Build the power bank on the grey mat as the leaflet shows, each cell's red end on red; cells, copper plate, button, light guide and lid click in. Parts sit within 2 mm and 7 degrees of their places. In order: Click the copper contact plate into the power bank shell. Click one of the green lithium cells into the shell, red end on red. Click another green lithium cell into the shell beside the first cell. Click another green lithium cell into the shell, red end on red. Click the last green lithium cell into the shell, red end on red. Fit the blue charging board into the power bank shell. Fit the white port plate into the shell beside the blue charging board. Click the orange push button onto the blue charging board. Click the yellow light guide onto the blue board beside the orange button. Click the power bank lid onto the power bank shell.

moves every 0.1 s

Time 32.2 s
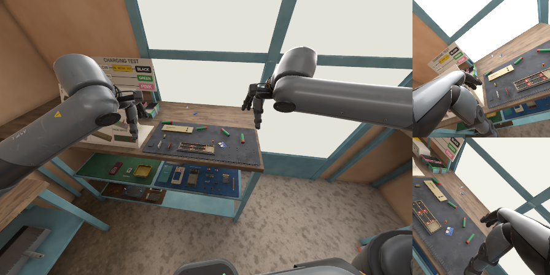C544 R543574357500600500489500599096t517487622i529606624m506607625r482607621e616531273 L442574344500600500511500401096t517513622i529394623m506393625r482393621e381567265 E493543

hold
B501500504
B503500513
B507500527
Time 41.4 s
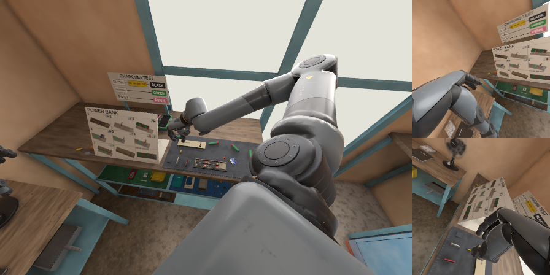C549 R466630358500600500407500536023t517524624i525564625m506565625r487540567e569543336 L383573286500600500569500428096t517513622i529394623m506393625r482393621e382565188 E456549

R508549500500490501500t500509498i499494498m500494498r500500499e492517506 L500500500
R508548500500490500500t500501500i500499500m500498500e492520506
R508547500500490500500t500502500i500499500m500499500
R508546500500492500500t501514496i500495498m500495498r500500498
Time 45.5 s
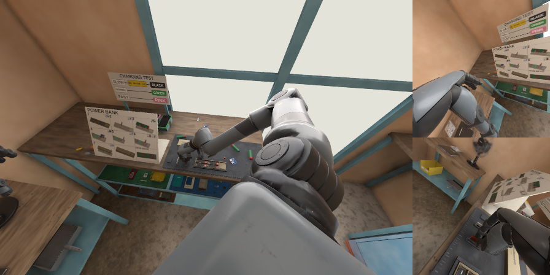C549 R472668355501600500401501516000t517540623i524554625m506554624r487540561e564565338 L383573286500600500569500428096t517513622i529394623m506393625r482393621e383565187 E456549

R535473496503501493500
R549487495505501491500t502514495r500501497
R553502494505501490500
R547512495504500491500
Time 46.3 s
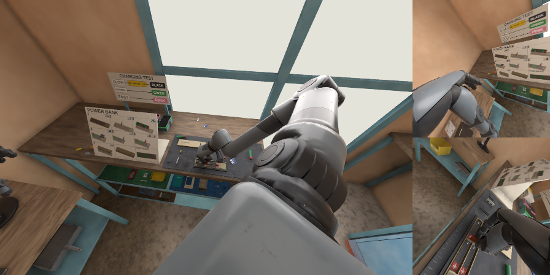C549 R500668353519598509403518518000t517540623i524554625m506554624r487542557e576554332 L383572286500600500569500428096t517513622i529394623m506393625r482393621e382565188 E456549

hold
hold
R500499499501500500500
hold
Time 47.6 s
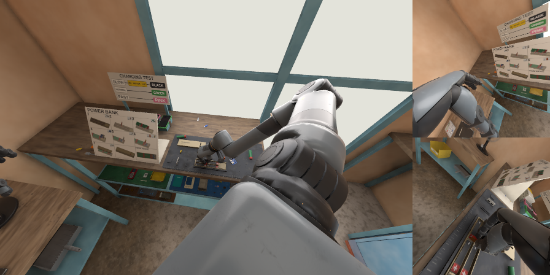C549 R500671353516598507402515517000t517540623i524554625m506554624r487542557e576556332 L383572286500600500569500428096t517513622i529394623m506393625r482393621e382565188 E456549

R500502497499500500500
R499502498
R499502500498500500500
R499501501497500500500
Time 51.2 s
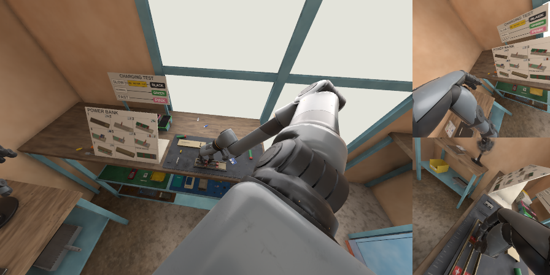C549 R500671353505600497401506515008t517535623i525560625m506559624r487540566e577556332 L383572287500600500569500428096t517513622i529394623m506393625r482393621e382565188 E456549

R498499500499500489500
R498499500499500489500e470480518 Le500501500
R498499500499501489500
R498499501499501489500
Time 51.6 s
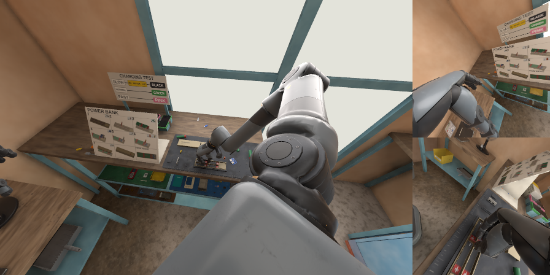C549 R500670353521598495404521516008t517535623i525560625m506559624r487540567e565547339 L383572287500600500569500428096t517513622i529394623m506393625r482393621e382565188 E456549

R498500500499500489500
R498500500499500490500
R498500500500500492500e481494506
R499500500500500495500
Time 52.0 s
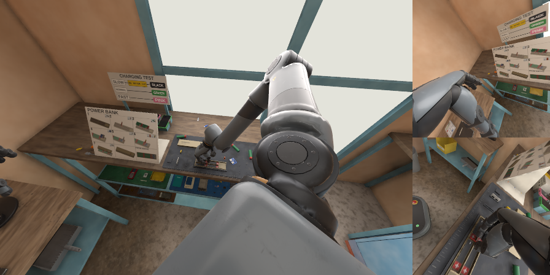C549 R500670353534594494408535517008t517535623i525560625m506559624r487540567e554543343 L383572287500600500569500428096t517513622i529394623m506393625r482393621e383565188 E456549

hold
hold
hold
Rt500502500i500496499m500498500
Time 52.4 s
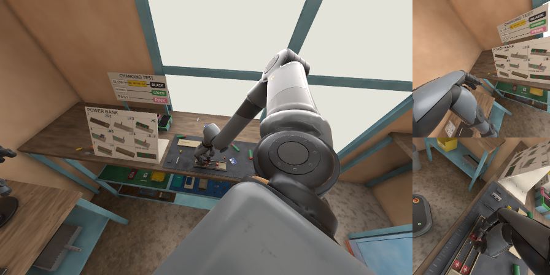C549 R499670353536593494408536516008t517535623i525560625m506559624r487540567e553542343 L383572287500600500569500428096t517513622i529394623m506393625r482393621e382565188 E456549

Rt500505500i499494499m500496500
Rm500496500
Rt500505500i500496500m500495500
Rt500504500i500496500m500495500
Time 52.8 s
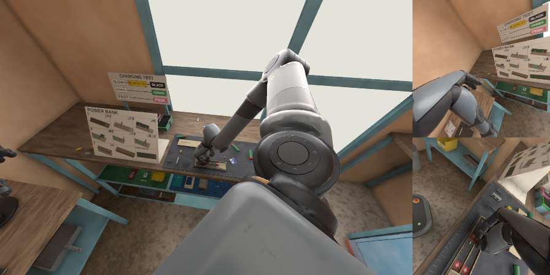C549 R499670353536593494408536516000t517539624i524554624m506555624r487540567e553542343 L383572287500600500569500428096t517513622i529394623m506393625r482393621e383565188 E456549

Rt500502499i500499500m500499500
Rt501509497i500496498m500497498r500500498
R500502500t502516494i499492497m500493496r500500497
R500505500t502517494i499491497r500500497e502507500
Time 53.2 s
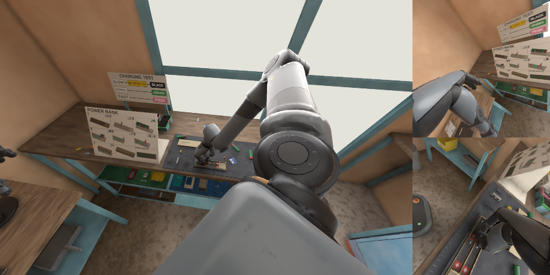C549 R499670353536593494408536516000t517543623i524553624m506551623r487540565e553542343 L383572287500600500569500428096t517513622i529394623m506393625r482393621e382565188 E456549

R500507499t501507498i500495499m500497499r500500497e503509500
R500507500t501501500i500498500m500500501r500500497e502509500
R501507500i500499499r500500497e501509500
R502509500t501508497i500495498m500497499r500501498e502508500
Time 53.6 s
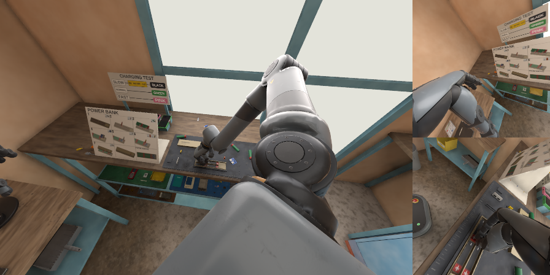C549 R499673354535593494408536517000t516542623i524553625m506551624r487540561e554546344 L383572287500600501569500428096t517513622i529394623m506393625r482393621e382565188 E456549

Rt502515493i499492496m500493496r500501498e501507500
R504508500t503519492i499490496m500492495r500501498
Rm500493496r500501498
Rt503517493i499492497m500494497r500501498
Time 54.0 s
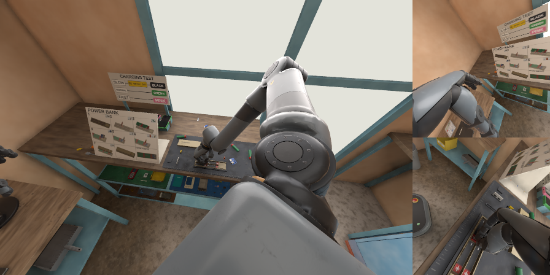C549 R498673354535593494408536517000t516543622i524551624m506549623r487542558e554546344 L383573287500600501569500428096t517513622i529394623m506393625r482393621e382565188 E456549

R503507501i499493497m500495497
R503500500t502509496i500499499m500500499r500500501e506501498
R503491501t501493499i501510501m500511501r500499505e511496496
R506476504499498501500t500481501i502517502m500516502r500498508e519487492
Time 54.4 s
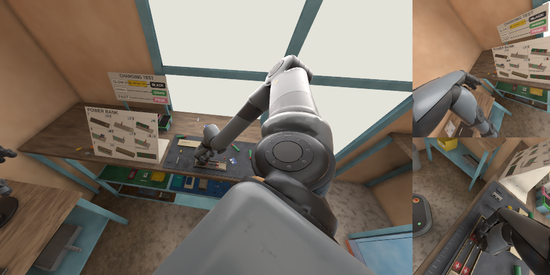C549 R500670353536593494408536516000t517541621i524557625m506556624r487541561e556545342 L383573286500600500569500428096t517513622i529394623m506393625r482393621e383565187 E456549

R511465507499495502500t500479502i501515501m500517502r500498507e527480487
R518473510498492504500i501510500m500511501
R524488513497489505500t500494500r500500502
R526497517497488506500t500499500e510495494
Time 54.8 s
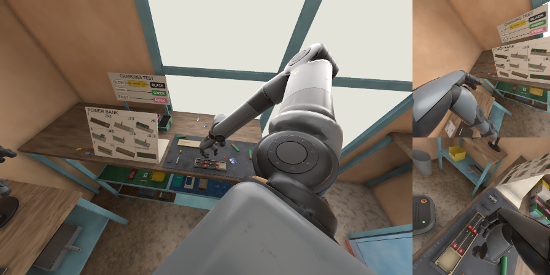C549 R508661359530595495405530503030t516523623i526570625m506570625r487540566e565538338 L383572287500600501569500428096t517513622i529394623m506393625r482393621e382565189 E456549

R527500520497487507500e514503493
R530500521497486507500e515508493
R532499521497484508500i500499500e511509495
R535499521497483508500t501501500m500499499e508512497
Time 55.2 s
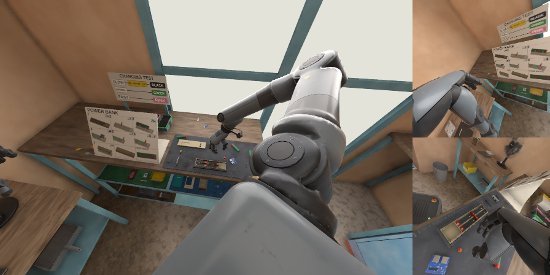C549 R521661368520598497404519481030t516523623i526570625m506570625r487540567e571541335 L383573286500600500569500428096t517513622i529394623m506393625r482393621e382565188 E456549

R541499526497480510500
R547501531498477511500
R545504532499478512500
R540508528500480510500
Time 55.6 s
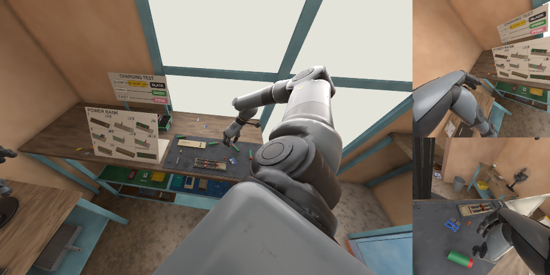C549 R540662380504600499413503451028t517524623i526570625m506569624r487540567e570549336 L383573286500600500569500428096t517513622i529394623m506393625r482393621e382565188 E456549

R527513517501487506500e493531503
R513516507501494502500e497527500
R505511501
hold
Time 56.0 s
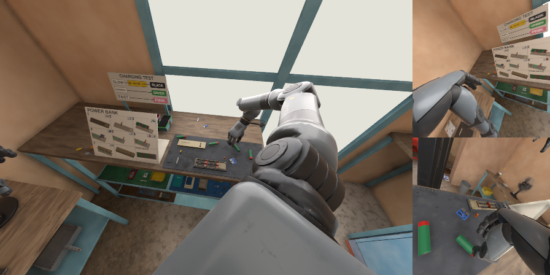C549 R545666384500600500418500443028t517524623i526570625m506569624r487540567e568560337 L383572287500600500569500428096t517513622i529394623m506393625r482393621e382565188 E456549

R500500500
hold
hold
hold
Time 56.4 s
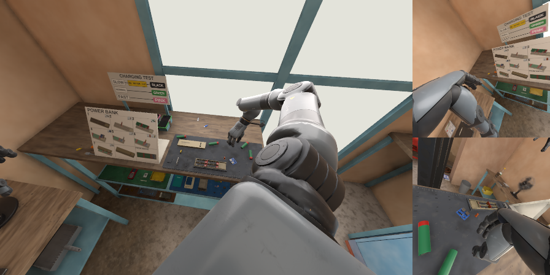C549 R545666384501600500418501443028t517524623i526570625m506569624r487540567e568560336 L383572286500600500569500428096t517513622i529394623m506393625r482393621e382565188 E456549

hold
R493499501500494500500
R485499502500486500500
R476498503500478500500
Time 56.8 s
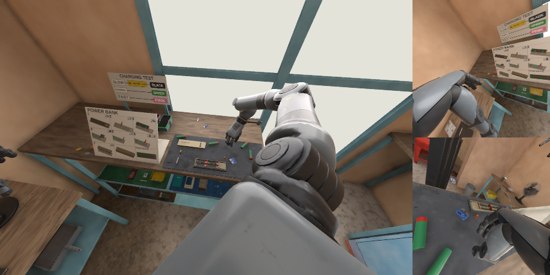C549 R541666384501600500427501432028t517524623i526570625m506569624r487540567e566561338 L383572287500600500569500428096t517513622i529394623m506393625r482393621e382565188 E456549

R468498505500471500500
R463498506500467500500
R461497505500465500500
R462497505500465499500
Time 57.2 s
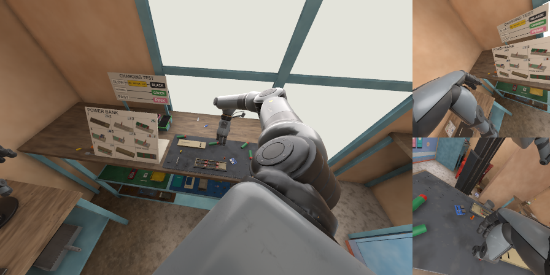C549 R525665386500600500468500405028t517524623i526570625m506569624r487540567e552567342 L383572286500600500569500428096t517513622i529394623m506393625r482393621e383565188 E456549

R463497505500465499500
R466499504500469500500
R472501503501475500500
R481505502501483500500
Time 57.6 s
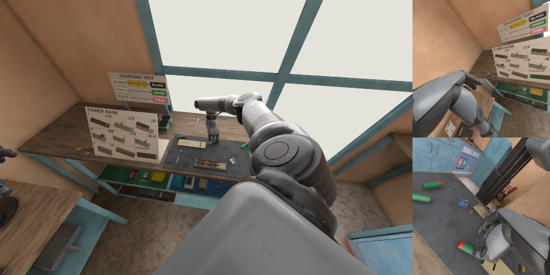C549 R512665388500600500510500401028t517524623i526570625m506569624r487540567e536572343 L383573287500600500569500428096t517513622i529394623m506393625r482393621e383565188 E456549

R490508501500490499500
R497507501
R499503500500499500500
hold
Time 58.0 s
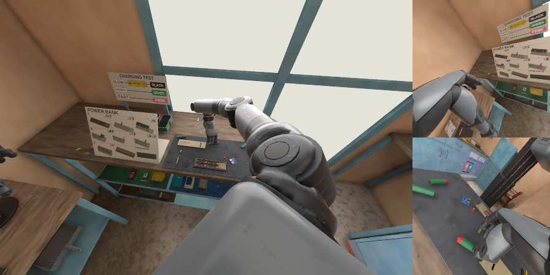C549 R510667389501600500516500401028t517524623i526570625m506569624r487540567e529575342 L383572286500600500569500428096t517513622i529394623m506393625r482393621e383565188 E456549

hold
hold
R502505502
R502507508502499501500
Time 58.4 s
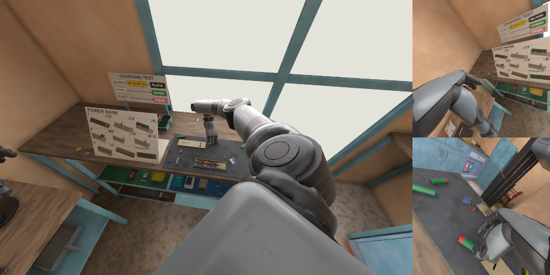C549 R511668389500600500516500401028t517524623i526570625m506569624r487540567e527576342 L383572287500600500569500428096t517513622i529394623m506393625r482393621e382565188 E456549

R501508510502498501500e472520487
R506509502500499500500e472521486
R508509493498501499500e486512491
hold
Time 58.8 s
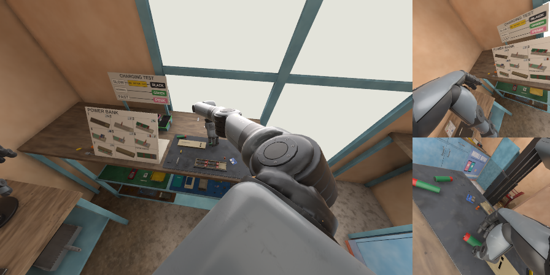C549 R513671390500600500517500401028t517524623i526569625m506569624r487540567e519583337 L383573287500600500569500428096t517513622i529394623m506393625r482393621e383565188 E456549

hold
hold
hold
hold
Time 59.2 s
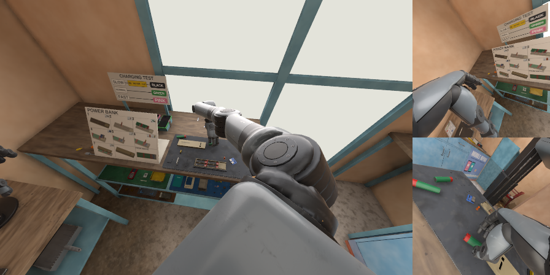C549 R512671390500600501517501401028t517524623i526569625m506569624r487540567e518583337 L383573286500600500569500428096t517513622i529394623m506393625r482393621e382565188 E456549

hold
Rt500502500i500496499m500498500
Rt500504500i499494499m500496500
hold
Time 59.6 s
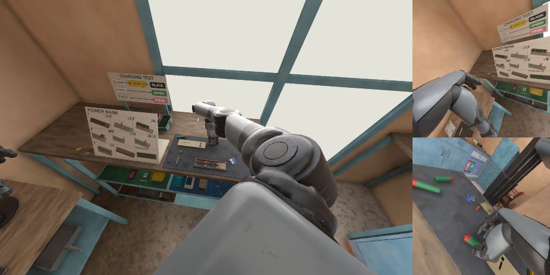C549 R512671390500600501517501401022t517527623i525565624m506566624r487540567e518583337 L383572287500600500569500428096t517513622i529394623m506393625r482393621e382565188 E456549

Rt500504500i500496500m500496500
Rt500503500i500497500m500496500
Rt500503500i500497500m500496500
Rt499504500i500496500m500496500
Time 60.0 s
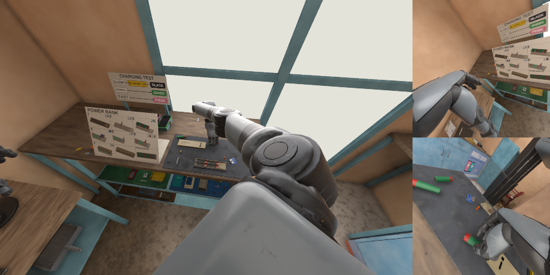C549 R512671390500600501517501401014t517530623i525561624m506562624r487540567e518583337 L383573287500600500569500428096t517513622i529394623m506393625r482393621e383565188 E456549

Rm500496500
Rt500504500i500496500m500496500
Rt500504500i500496500m500496500
Rt500504500i500496500m500496500
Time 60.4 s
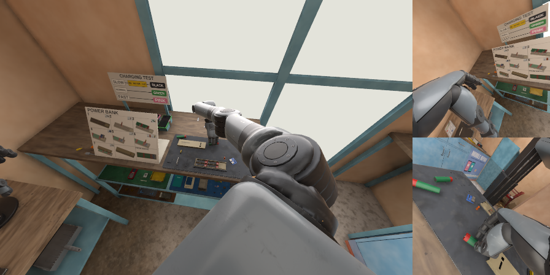C549 R512671390500600501517501401005t517535623i524556624m506557624r487540567e518583337 L383573287500600500569500428096t517513622i529394623m506393625r482393621e382565188 E456549

Rt500504500i500496500m500496500
Rt500504500i500496500m500495500
Rt500504500i500496500
Rt500504500
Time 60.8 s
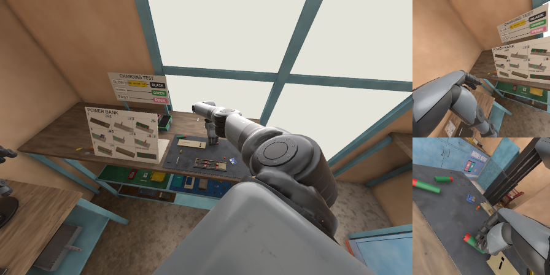C549 R512671390500600501517501401000t517539624i524552625m506552624r487540567e518583337 L383573287500600500569500428096t517513622i529394623m506393625r482393621e382565188 E456549

Rt500504499i500498499
Rt501509497i500495498m500496498r500500497
Rt501509497i500495498m500495498
Rt501503499i500497499m500498499r500500497
Rr500500497
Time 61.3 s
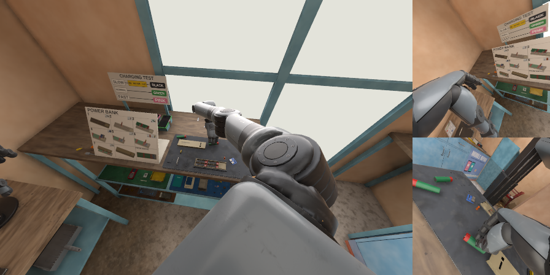C549 R512671390500600501517501401000t516541623i524552624m506550624r487540564e518583337 L383573287500600500569500428096t517513622i529394623m506393625r482393621e383565188 E456549

Rr500500497
Rr500501498
Re503505498
R500498499e515508500
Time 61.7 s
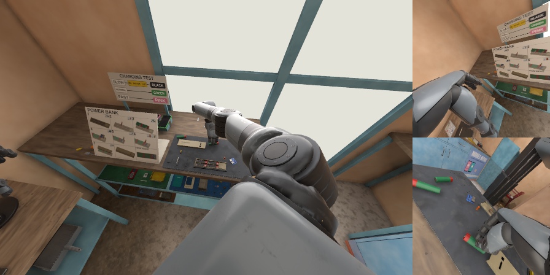C549 R512671390500600500517500401000t517541623i524552624m506550624r487541561e519584337 L383573287500600500569500428096t517513622i529394623m506393625r482393621e383565188 E456549

R500490500e536507502
R501481501500501500500
R501472499500508500500
R499466496500516500500
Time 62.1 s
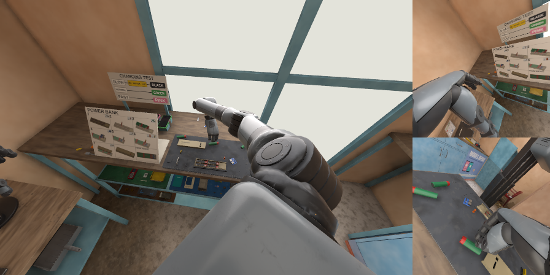C549 R512664390500600501512501401000t517541623i524552624m506550624r487541561e535585338 L383572286500600500569500428096t517513622i529394623m506393625r482393621e382565188 E456549

R498474494500526500500
R496489493499535501500
R496499493499539501500
R496501493499540501500
